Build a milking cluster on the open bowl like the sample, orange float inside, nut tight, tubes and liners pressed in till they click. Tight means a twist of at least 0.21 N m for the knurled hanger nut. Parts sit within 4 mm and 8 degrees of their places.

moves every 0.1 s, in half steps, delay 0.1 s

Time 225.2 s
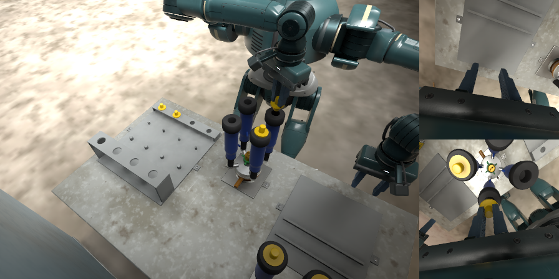C550 R541614373500600500447500584014e478563414 L595651327500600500413500550040e659595366

R501526503
R502520501
R500518500
R500520500
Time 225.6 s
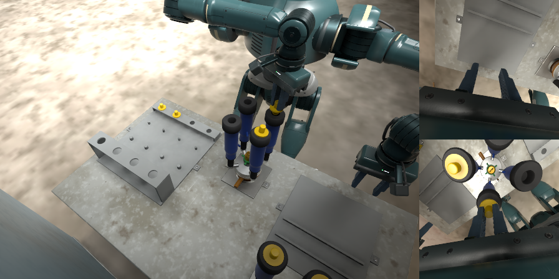C550 R542619374498600499447500585014e478564413 L595651327500600500413500550040e659595366

R500524500
R498532499
R498536499
R498534499
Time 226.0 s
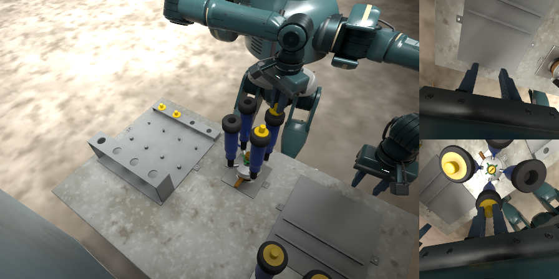C550 R542622374498600498446500584014e478565413 L595651327500600500413500550040e659595366

R498526499
hold
hold
R498512499
R498502499502500501513
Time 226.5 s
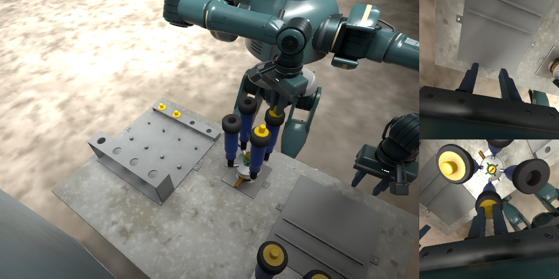C550 R542623374498600498447501585014e477566412 L595651327500600500413500550040e659595366

R498500499
R499498502
hold
R500498500
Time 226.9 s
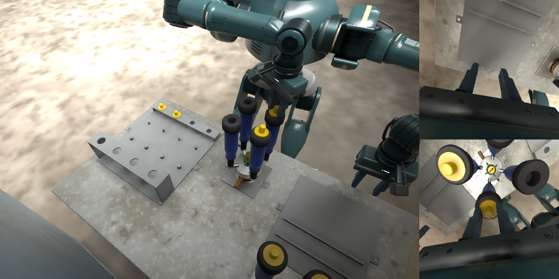C550 R542623374498600499447500585027e477566412 L595651327500600500413500550040e659595366

hold
hold
hold
R500474500e505482508
R497448501
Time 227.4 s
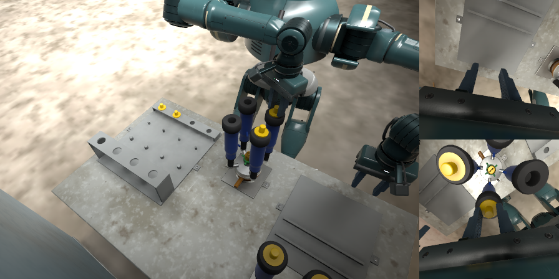C550 R541623374498600499447500585027e477566412 L595651327500600500413500550040e659595366

R488440510
R472452524
R448476542
R426498560500500500503
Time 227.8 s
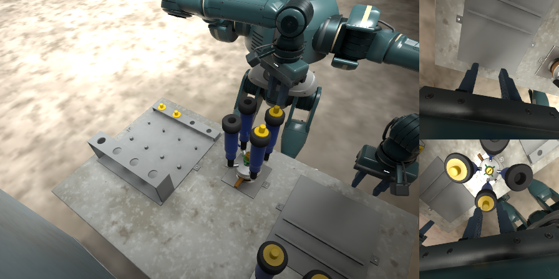C550 R539613376498600499447500585027e476561416 L595651327500600500413500550040e659595366

R415518571
R413530572e411516567
R416542569e414524568
R419552568503500499504e420532570
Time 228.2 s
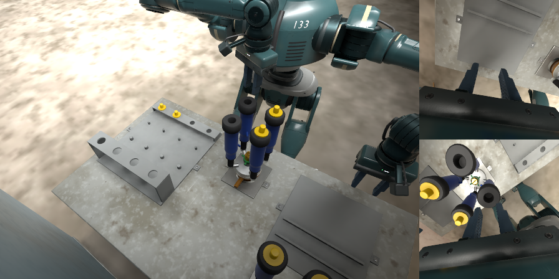C550 R522615389498600498447501585027e458563428 L595651327500600500413500550040e659595366

R422562565
R425568561
R426570560
R428570560
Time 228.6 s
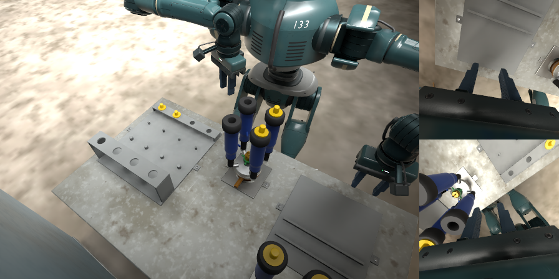C550 R506627402499600499447500585031e442571442 L595651327500600500413500550040e659595366

R428572560e453550589
R428572560502500501503e458550600
R425570557e470552602
R423570552
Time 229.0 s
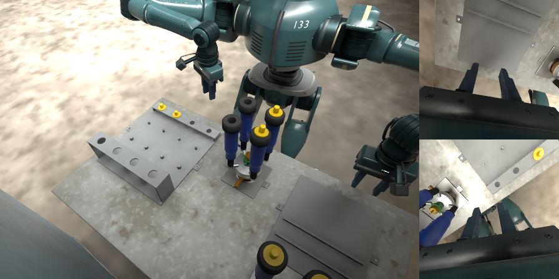C550 R490642414499600499447500585035e432582461 L595651327500600500413500550040e659595366

R421570549
R421570549500500500500
R425568557
R429568563502500501503
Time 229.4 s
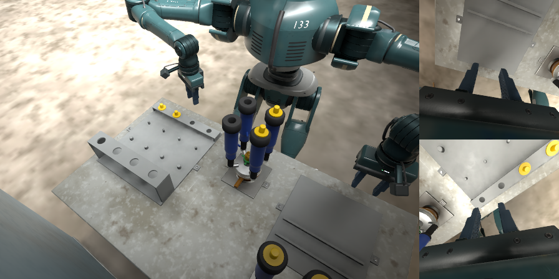C550 R474657424500600499447500584034e429594484 L595651327500600500413500550040e659595366

R435568569
R440570569
R445570560500500500500
R450568547
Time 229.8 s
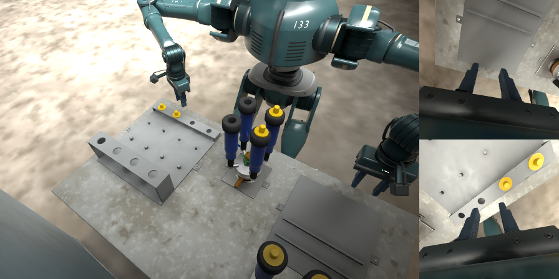C550 R460671438500600500446500584037e434601507 L595651327500600500413500550040e659595366

R463562531
R478554519
R491532507
R497510501
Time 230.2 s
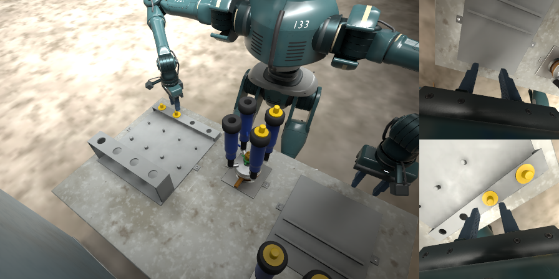C550 R452684445500600500446500584037e438602514 L595651327500600500413500550040e659595366

hold
R500500500
R500502500501500498496
R500518500
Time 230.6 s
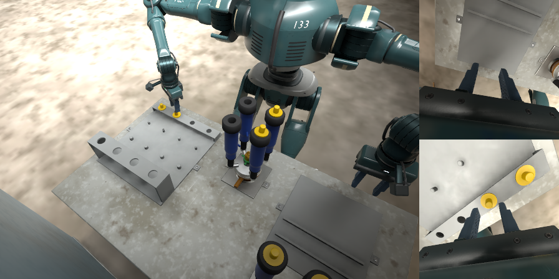C550 R452686445500600500446500584037e438602514 L595651327500600500413500550040e659595366

R500534500500500500491
R500544500
R500540500
R500524500
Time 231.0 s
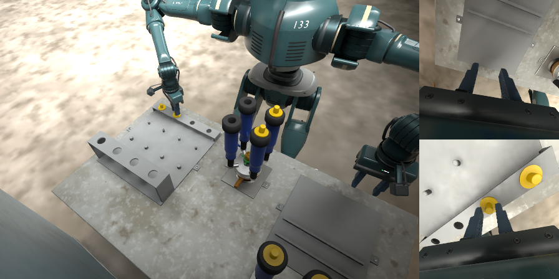C550 R452692445500600500446500584024e436602511 L595651327500600500413500550040e659595366

R500508500
hold
R500500500500500500484
hold
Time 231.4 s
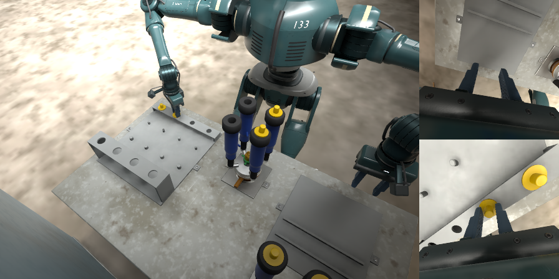C550 R452694445500600500446500584024e435603509 L595651327500600500413500550040e659595366

hold
hold
hold
R500500500500500500494
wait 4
R500472500
R501444496
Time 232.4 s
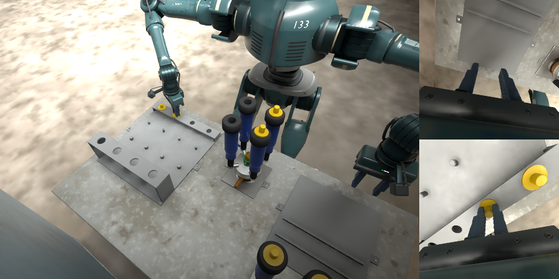C550 R452695445500600500446500584015e435603509 L595651327500600500413500550040e659595366

R513422483
R523416468
R536416450
R546422436
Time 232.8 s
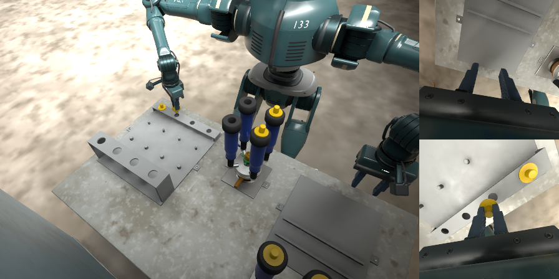C550 R454680442500600500446500584015e436602512 L595651327500600500413500550040e659595366

R550426429
R552428426e469474401
R554430424e475468392
R554430424e484460389
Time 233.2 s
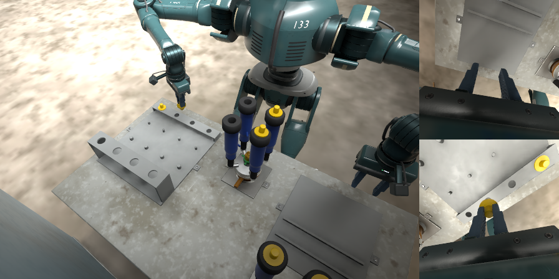C550 R464664429500600500446500584015e430599495 L595651327500600500413500550040e659595366

R554430426
R552428426
R554430426
R554430426
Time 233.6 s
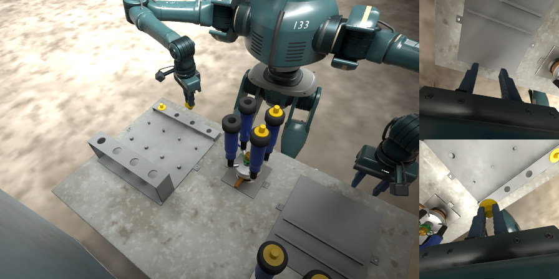C550 R475649413500600500447499584015e429590472 L595651327500600500413500550040e659596366

R554430426
R554430426e536450411
R552428426
R551428427
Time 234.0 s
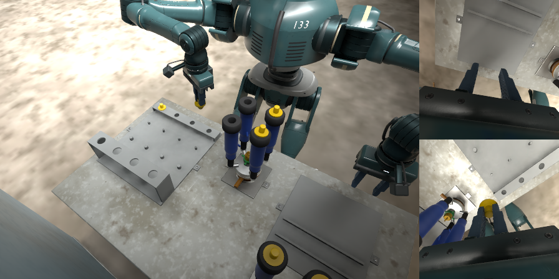C550 R487635398500600501446499584015e434581452 L595651327500600500413500550040e659595366

R553430428
R554430426
R554434424
R554440426
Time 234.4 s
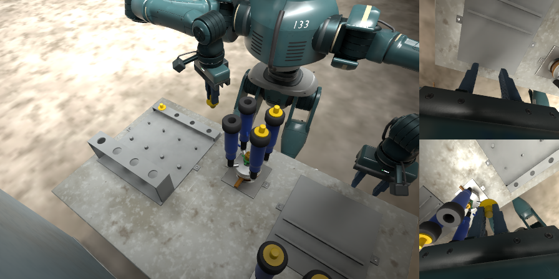C550 R498620383500600501446499584015e445573436 L595651327500600500413500550040e659595366

R548458435
R540480447
R524510464e529496475
R512528481
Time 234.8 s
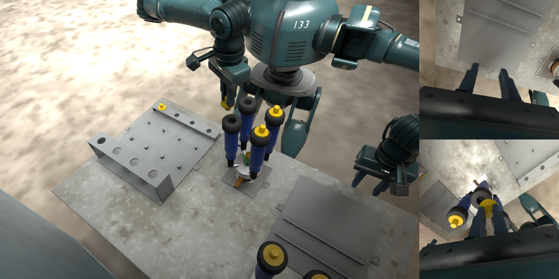C550 R509611370500600501446499584015e458568424 L595651327500600500413500550040e659595366

R505524493
R501510498
hold
hold
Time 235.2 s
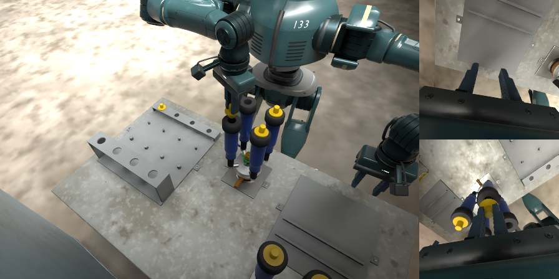C550 R510615367500600500446500584015e460569422 L595651327500600500413500550040e659595366

R501512498497500501500
R501522498496500505500
R501524498
R500518500
R500518500
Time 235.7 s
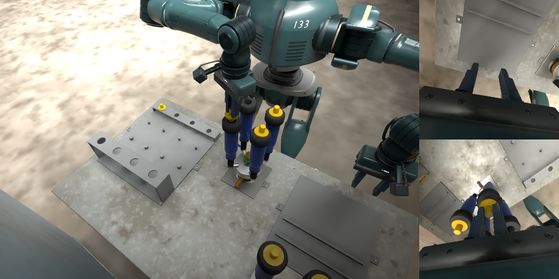C550 R510618367498600499446500584015e459570422 L595651327500600500413500550040e659595366

R500520500
R500524500
R498532499
R498538499
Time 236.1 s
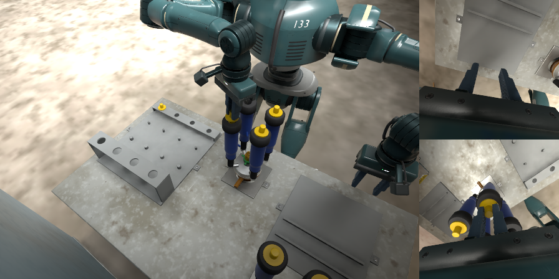C550 R511620367498600498446501584015e459571422 L595651327500600500413500550040e659595366

R498538499
R498530499
hold
hold
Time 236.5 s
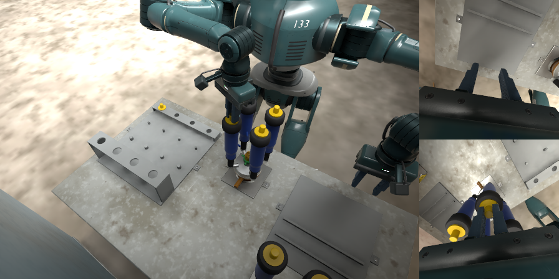C550 R511623367498600498446501584015e458572422 L595651327500600500413500550040e659595366

R498512499
R498502499502500501512
R498500499
hold
hold
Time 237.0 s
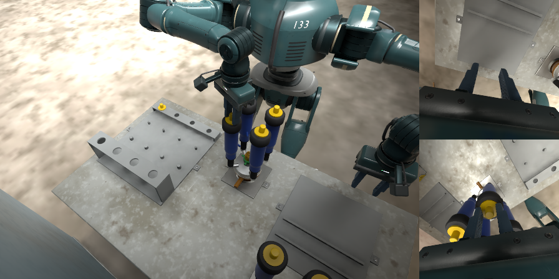C550 R510623367498600499446500584027e458573421 L595651327500600500413500550040e659595366

hold
hold
R500474500
R499452502
R495450509
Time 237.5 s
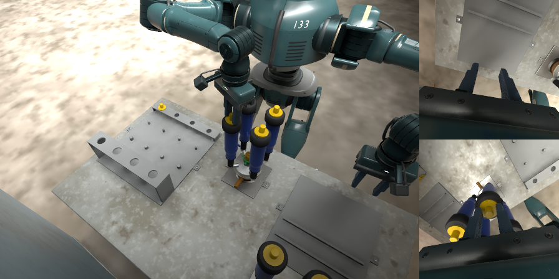C550 R510622367498600499446500584027e459572422 L595651327500600500413500550040e659595366

R484468520
R466492538
R453516557500500500503
R442538568e435518565
